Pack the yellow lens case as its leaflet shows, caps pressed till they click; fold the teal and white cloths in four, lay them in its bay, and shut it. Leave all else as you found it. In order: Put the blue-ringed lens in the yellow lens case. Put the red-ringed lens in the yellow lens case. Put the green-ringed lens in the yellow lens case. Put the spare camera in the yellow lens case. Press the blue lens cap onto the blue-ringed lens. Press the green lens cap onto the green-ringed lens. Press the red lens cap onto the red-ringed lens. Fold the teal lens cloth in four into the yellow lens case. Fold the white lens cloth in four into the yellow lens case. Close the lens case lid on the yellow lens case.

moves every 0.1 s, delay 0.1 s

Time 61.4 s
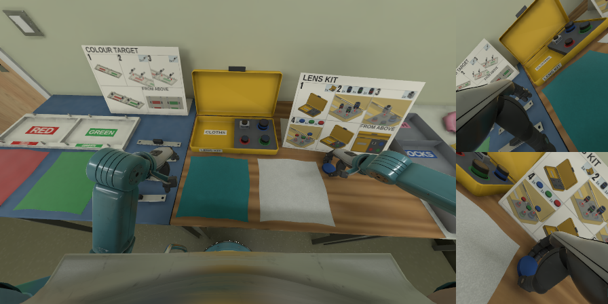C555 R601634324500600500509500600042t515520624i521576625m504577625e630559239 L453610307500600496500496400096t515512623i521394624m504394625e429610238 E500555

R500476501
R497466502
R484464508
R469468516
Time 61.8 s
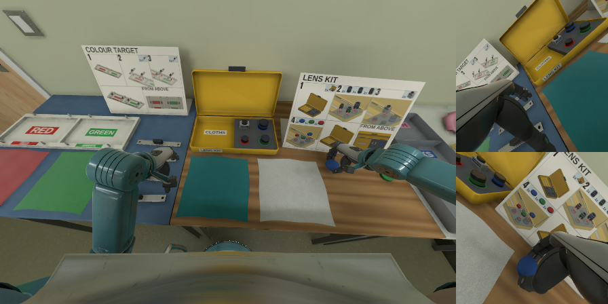C555 R600623325500600500509500600042t515520624i521576625m504577625e632553240 L453610307500600496500496400096t515512623i521394624m504394625e429610238 E500555

R458478522500499500500
R452488525
R451493526
R451494527
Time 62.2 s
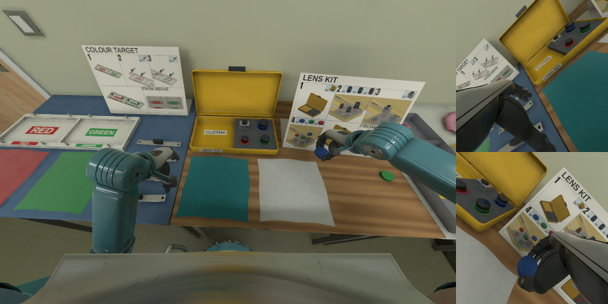C555 R582615334500600500508500600042t515520624i521576625m504577625e622570252 L453610307500600496500496400096t515512623i521394624m504394625e429610238 E500555

R451494527500501500500
R451494529500502500500
R453494531501503500500
R456494534501503499500e458506541
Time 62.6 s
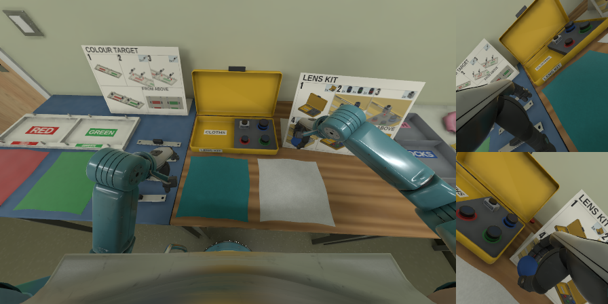C555 R562613346500600500510500600042t515520624i521576625m504577625e605580270 L453610307500600496500496400096t515512623i521394624m504394625e429610238 E500555

R461494538
R467493543500500500500
R473495548500498501500
R479498549501497500500
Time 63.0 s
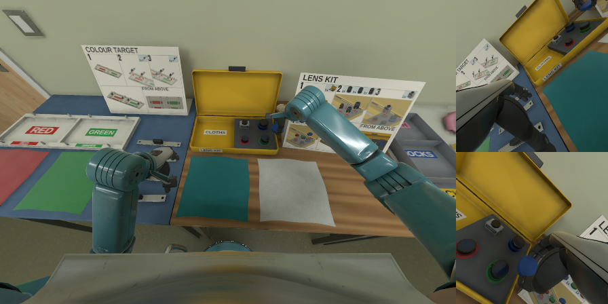C555 R546610363500600499511501599042t515520624i521576625m504577625e587577286 L453610307500600496500496400096t515512623i521394624m504394625e429610238 E500555

R486507540
R491516527501499500500
R496518514501499501500
R500514505t501527492
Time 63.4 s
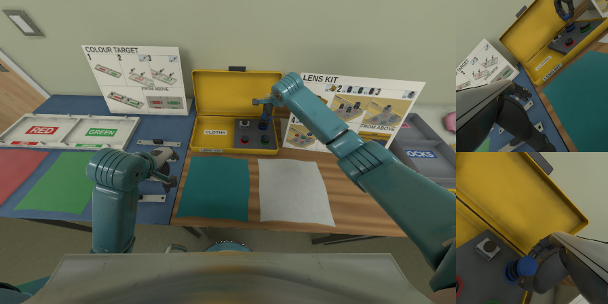C555 R540614378501600499509501600042t515520624i521576625m504577625e576574293 L453610307500600496500496400096t515512623i521394624m504394625e429610238 E500555

R502509500
R502504500
R501502500
hold
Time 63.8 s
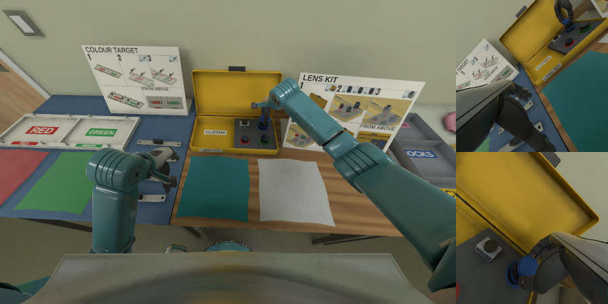C555 R540617378500600500508500600042t515520624i521576625m504577625e577575292 L453610307500600496500496400096t515512623i521394624m504394625e429610238 E500555

hold
R500500500
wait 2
R499501500
R499502499
R499504498
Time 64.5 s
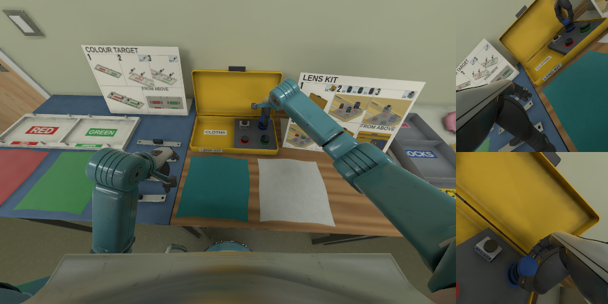C555 R540617378500600500508500600042t515520624i521576625m504577625e576576292 L453610307500600496500496400096t515512623i521394624m504394625e429610238 E500555

R500505499
R500505500
R500505500
R500505500
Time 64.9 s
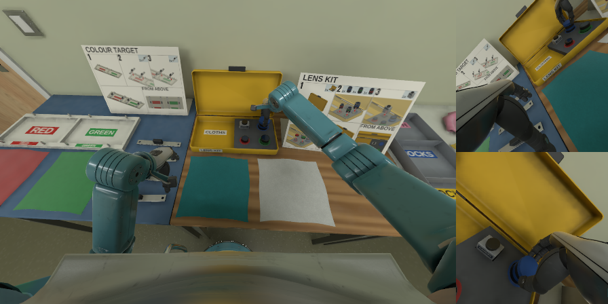C555 R540619378500600500508500600042t515520624i521576625m504577625e576576291 L453610307500600496500496400096t515512623i521394624m504394625e429610238 E500555

R500505500
R500505500
R500506500
R500506500
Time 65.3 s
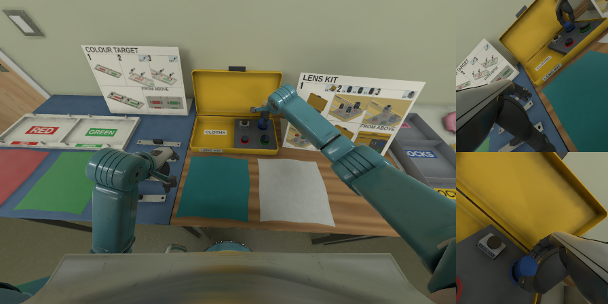C555 R540621378500600500508500600042t515520624i521576625m504577625e576577291 L453610307500600496500496400096t515512623i521394624m504394625e429610238 E500555

R500507500
R500508500
hold
hold
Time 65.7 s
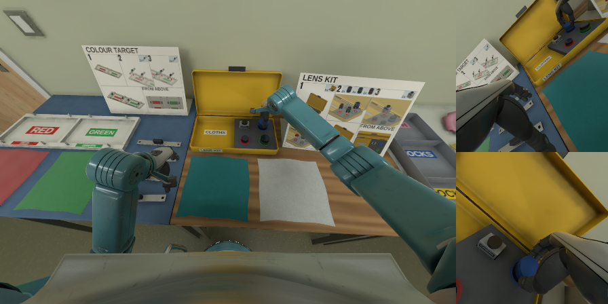C555 R539622379500600501508499600042t514519624i521575625m504577625e575577291 L453610307500600496500496400096t515512623i521394624m504394625e429610238 E500555

hold
R500501501500500500500
hold
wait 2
R500500500t503528493i499484497
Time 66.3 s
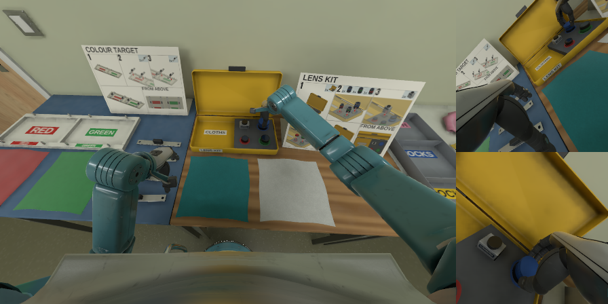C555 R539621379500600501508499600042t514519624i521575625m504577625e575577291 L453610307500600496500496400096t515512623i521394624m504394625e429610238 E500555

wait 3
Rt503527493i499484497m501489498
Rt501513498i499492499m501495499
Rt500499500i500501500m500500499
Rm500501500
Rt500499500i500502500m500502500
Rt500499500i500502500m500502500
Rt500497500i500503500m500503500
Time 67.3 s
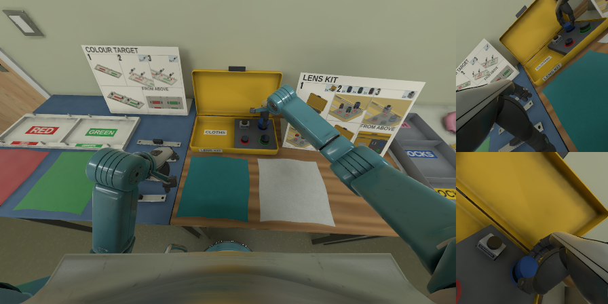C555 R539621379500600501508499600047t514516624i521578625m504579625e576577291 L453610307500600496500496400096t515512623i521394624m504394625e429610238 E500555

Rt500490500i500507500m500507500
Rt501493500i500505500m500506500
Rm500502500
Rt501500500
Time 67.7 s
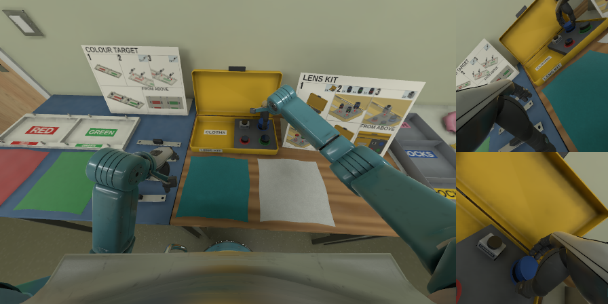C555 R539621378500600501508499600060t515509624i521584625m504585625e576577291 L453610307500600496500496400096t515512623i521394624m504394625e429610238 E500555

R500499500t500499500i500501500m500500501
R500498499
R501488498499500500500i500501500
R501476497
R506470488500499500500
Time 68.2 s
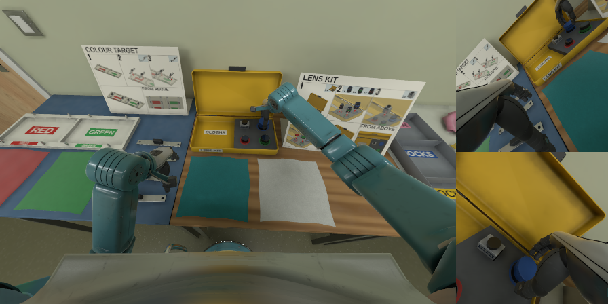C555 R540616378500600500508500600062t515508624i521585625m504585626e577576292 L453610307500600496500496400096t515512623i521394624m504394625e429610238 E500555

R514473473500497500500
R521482461500496500500
R524490455499496500500
R527498454499496500500
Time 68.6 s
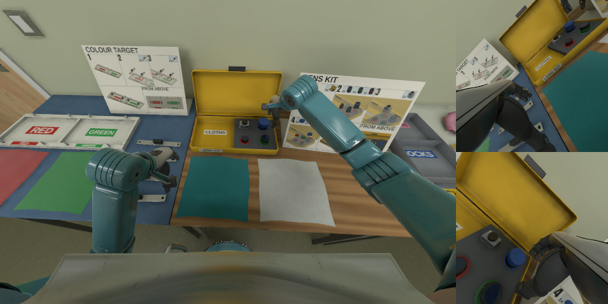C555 R547608363500600501504499600062t515508624i521585625m504585626e591578283 L453610307500600496500496400096t515512623i521394624m504394625e429610238 E500555

R531501455499497500500e543501465
R536504459e543496464
R541505464
R545507470
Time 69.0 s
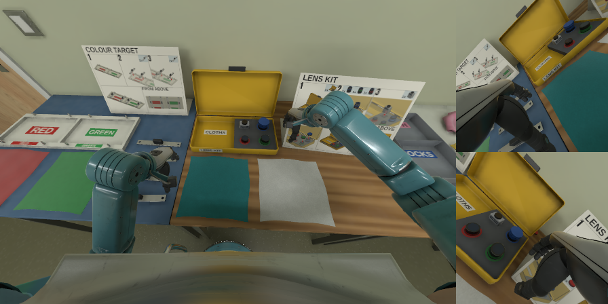C555 R562609346500600501501499600062t515508624i521585625m504585626e609577268 L453610307500600496500496400096t515512623i521394624m504394625e429610238 E500555

R547507475499501500500
R549508479499502500500
R550508482499503500500
R551509484500503500500
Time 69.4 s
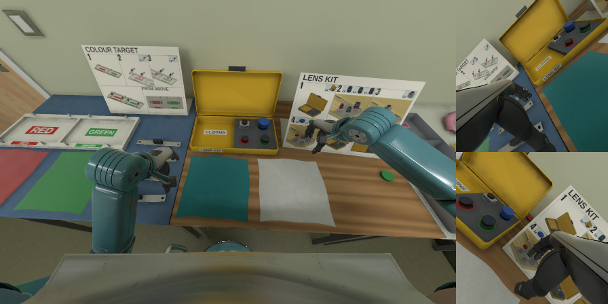C555 R583612337500600500504500600062t515508624i521585625m504585626e623569252 L453609307500600496500496400096t515512623i521394624m504394625e429610238 E500555

R551509485500503500500
R551508485
R551507485500502500500
R552507486500502500500
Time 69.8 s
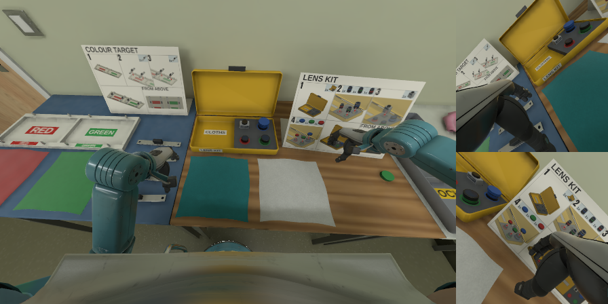C555 R604615330500600500507500600062t515508624i521585625m504585626e632553240 L453610307500600496500496400096t515512623i521394624m504394625e429610238 E500555

R552507486
R551506486
R551506486
R552506486
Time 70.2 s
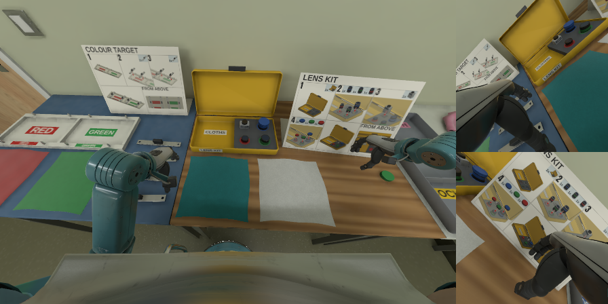C555 R626618324500600500508500600062t515508624i521585625m504585626e634535237 L453610307500600496500496400096t515512623i521394624m504394625e429610238 E500555

R552506486
R551507487500501499500
R550510487
R541514489
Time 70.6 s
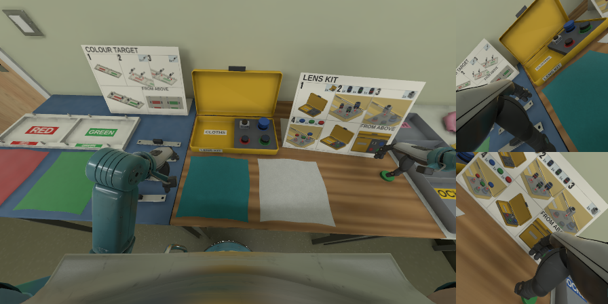C555 R648621318500600500509500600062t515508624i521585625m504585626e634533237 L453610307500600496500496400096t515512623i521394624m504394625e429610238 E500555

R528520492
R514520495
R505514498
R501508500
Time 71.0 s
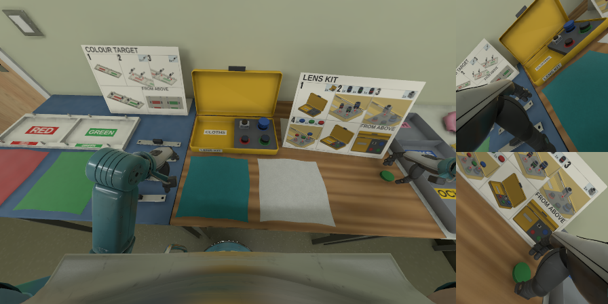C555 R656628316500600500508500600062t515508624i521585625m504585626e634541236 L453610307500600496500496400096t515512623i521394624m504394625e429610238 E500555

hold
hold
R500500500
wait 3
R500501500
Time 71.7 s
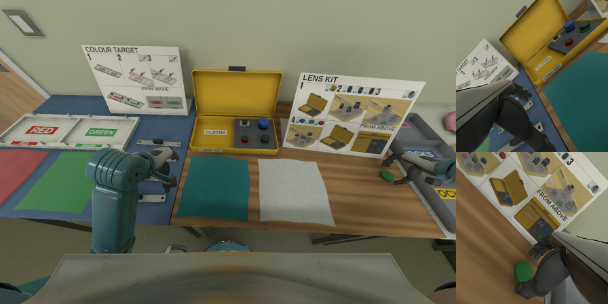C555 R656629316500600500508500600062t515508624i521585625m504585626e634542236 L453610307500600496500496400096t515512623i521394624m504394625e429610238 E500555

R500505500
R500509500t500504500i500497500m500497500
R500511500i500498500m500499499
R500510500t501513500i500492500m500496499
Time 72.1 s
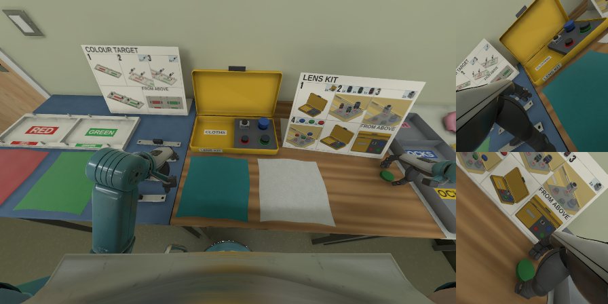C555 R656633316500600500508500600057t515511624i521583625m504584625e634545237 L453610307500600496500496400096t515512623i521394624m504394625e429610238 E500555

R500506500t500501500i500499500m500499500
Rt501510499i500493500m500495500
Rt500497500i500501500m500498500
R500501500t500501500i500498500m500498500
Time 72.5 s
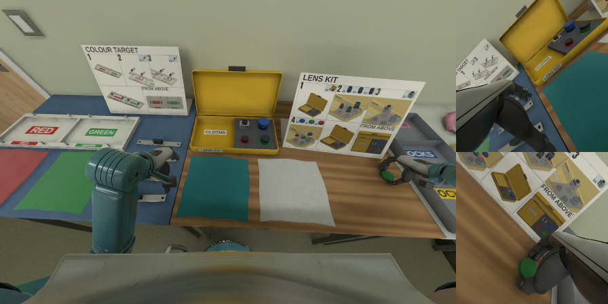C555 R656634316500600500509500600046t516518624i521578625m504580625e633547237 L453610307500600496500496400096t515512623i521394624m504394625e429610238 E500555

Rt500503500i500495500m500494500
Rt500503500m500489500
Rt500504500i500495500
Rt500499500i500495500m500501500
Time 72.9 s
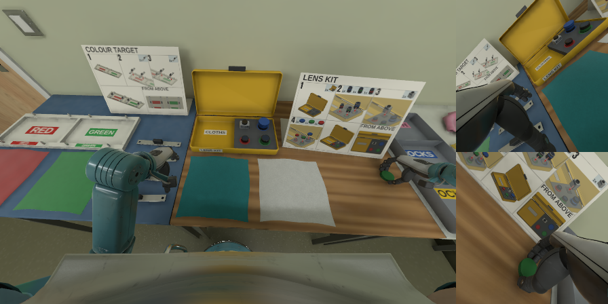C555 R656634316500600500509500600040t516519624i521574625m504573626e633547237 L453610307500600496500496400096t515512623i521394624m504394625e429610238 E500555

Ri500498500m500499500
Rt500510499i500494499m501495499
Rt501522496i499488497m501491498
Rt502530492i499483495m501490497
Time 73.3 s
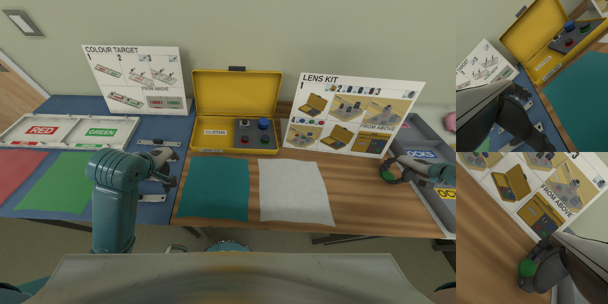C555 R656634316500600500509500600037t516519624i521570625m504572625e633547237 L453610307500600496500496400096t515512623i521394624m504394625e429610238 E500555

Rm500490497
Rt502529491i499483495m500488496
hold
hold
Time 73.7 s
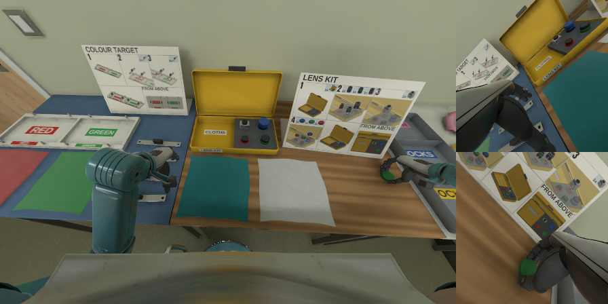C555 R656634316500600500508500600035t516521624i521570625m504572625e633547237 L453610307500600496500496400096t515512623i521394624m504394625e429610238 E500555

R500496500
R500490500
R500479501t501522495i500488497m501490497
R498470501t501520495
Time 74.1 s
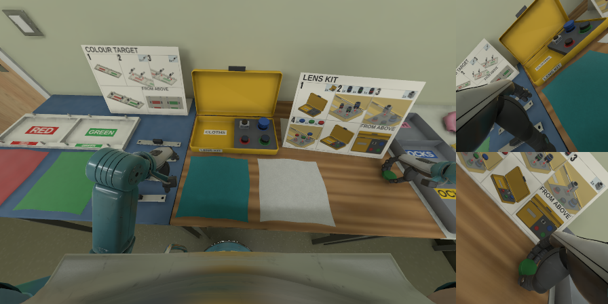C555 R656630316500600500508500600035t516521624i521570625m504572625e634542236 L453609307500600496500496400096t515512623i521394624m504394625e429610238 E500555

R486466505i500489497
R471469510m500491498
R459478514t501522494i499488497
R452488515499500501500t501525494i499486497m501489497e499490505
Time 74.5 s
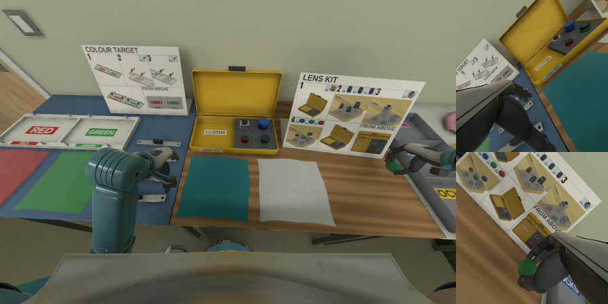C555 R646617320501600500508500600036t516521624i522570625m503572626e634528238 L453610307500600496500496400096t515512623i521394624m504394625e429610238 E500555

R449494516t502527492i499484496m501488496e501509501
R450496517t502528492i499483495m501487496
R451497518
R451497517
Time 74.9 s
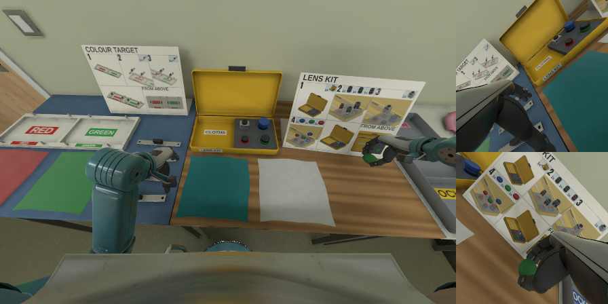C555 R624615327500600499509501600035t516521624i522569625m504572626e634539237 L453609307500600496500496400096t515512623i521394624m504394625e429610238 E500555

R451497517
R450497517
R449498517
R449498517
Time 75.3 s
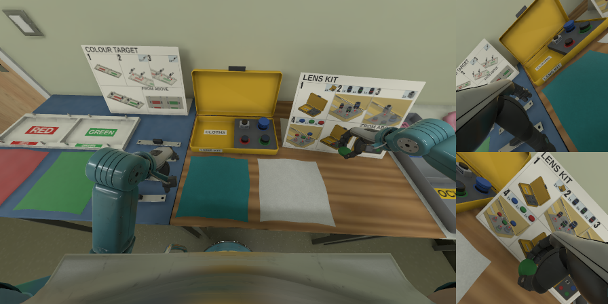C555 R603614334500600500509500600035t516521624i522569625m504572626e629562242 L453609307500600496500496400096t515512623i521394624m504394625e429610238 E500555

R450497517
R450497517501500500500
R450498517
R450498517t502528492i499485496
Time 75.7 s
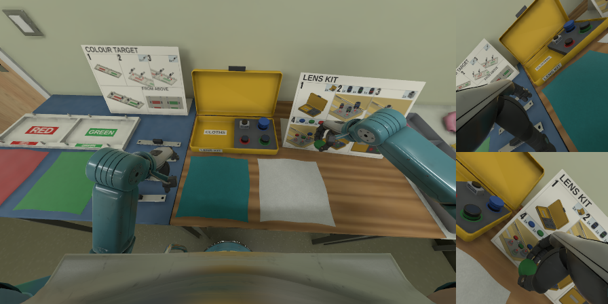C555 R581613341500600500509500600035t516521624i522569625m504572626e618576255 L453609307500600496500496400096t515512623i521394624m504394625e429610238 E500555

R450498517
R449498517t501521495i499489497m500490497
R449497516t501519496i499490498
R450498516m501491497
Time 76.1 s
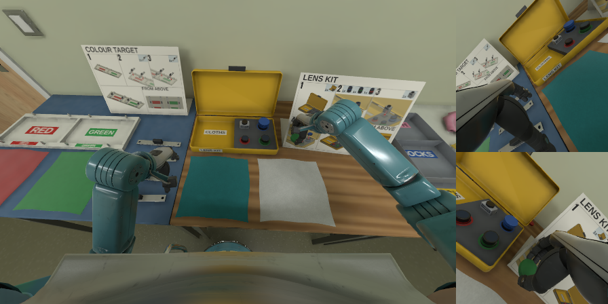C555 R560612349500600500509500600036t516520624i522570625m503572626e603583269 L453609307500600496500496400096t515512623i521394624m504394625e429610238 E500555

R451500516t501520495
R454503516
R465509512t501521495i499489497e473502516
R478515507
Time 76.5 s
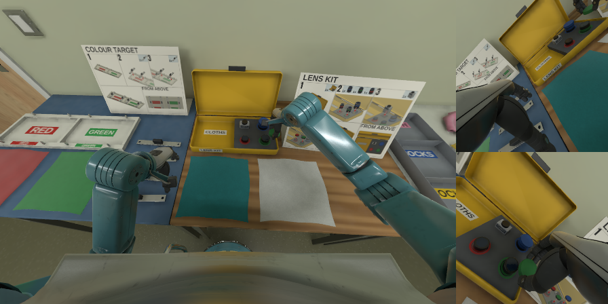C555 R541613355500600500509500600036t516520624i521570625m504572626e588585279 L453610307500600496500496400096t515512623i521394624m504394625e429610238 E500555

R490515503t502524494i499487497m500489497
R497511501t501521495i499489497m500490497
R500505500
R500502500
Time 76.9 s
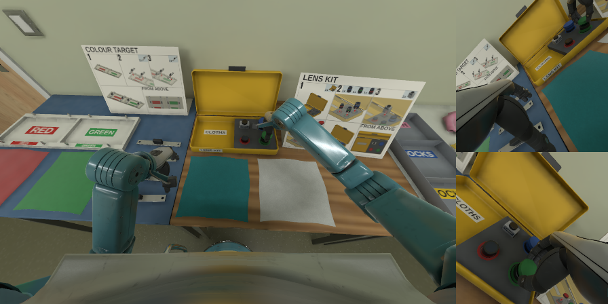C555 R539618356500600500509500600036t516520624i521570625m504572626e586586279 L453610307500600496500496400096t515512623i521394624m504394625e429610238 E500555

hold
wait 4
R501500500
hold
hold
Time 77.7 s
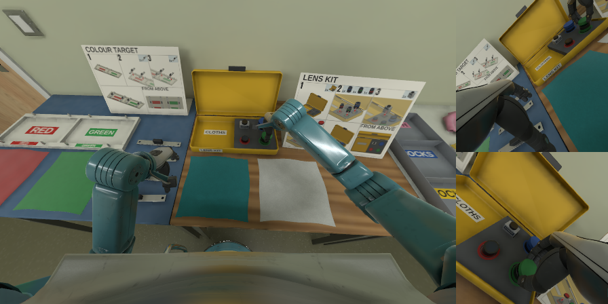C555 R539618356500600500509500600036t516520624i521570625m504572626e586587279 L453610307500600496500496400096t515512623i521394624m504394625e429610238 E500555

hold
R500501500
R499502501
R498504501
R499505501
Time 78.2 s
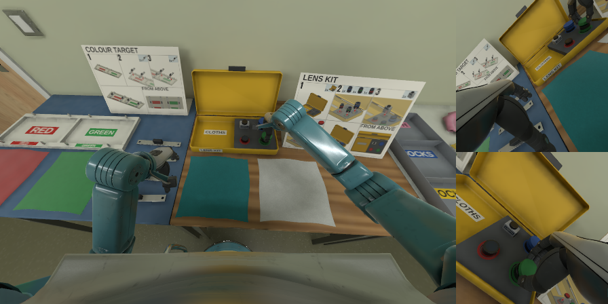C555 R538619356500600500509500600036t516520624i521570625m504572626e585587279 L453610307500600496500496400096t515512623i521394624m504394625e429610238 E500555

R500505500
R500505500
R500506500
R500506500
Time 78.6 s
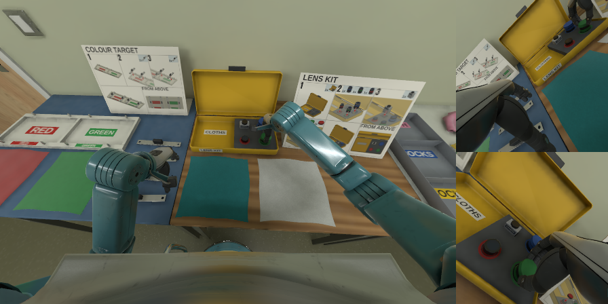C555 R538621356500600500509500600036t516520624i521570625m504572626e585587278 L453610307500600496500496400096t515512623i521394624m504394625e429610238 E500555

R500506500
R500505500
R501506500t500522494i500488497
R501508500t501525494i500487497m501489497
